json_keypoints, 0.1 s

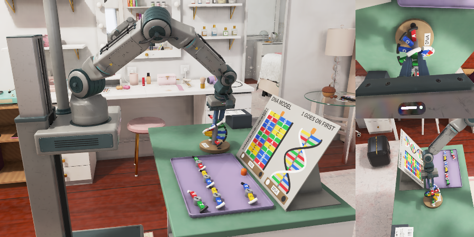R 598 11 891, -4 31 -95, -99 -15 0, 13. Base. Camera 259 -1268 1319, 12 95 -30, 99 -13 -2
{"arm": {"points": [603.4, -26.5, 1004.5, 614.5, 13.5, 890.8, 581.8, 8.6, 890.6]}, "base": [0.0, 0.0, 0.000]}

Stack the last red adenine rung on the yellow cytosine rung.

{"arm": {"points": [603.4, -26.5, 1004.5, 621.0, 14.5, 890.8, 575.5, 7.6, 890.6]}, "base": [-0.1, 0.0, 0.000]}
